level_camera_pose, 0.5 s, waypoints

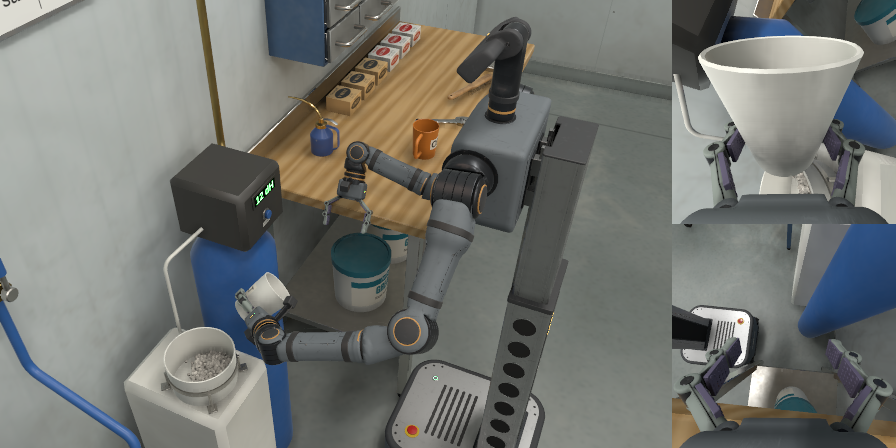R 9 1261 1504, -20 82 -54, -94 0 35, 106. L -227 1233 1174, -33 33 88, 61 79 -7, 82. Camera 2135, -1 64 77, 100 1 0
R502815626480582446406500535106 L443808543467533588561579493082

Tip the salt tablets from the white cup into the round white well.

L471817566498525597593537493068
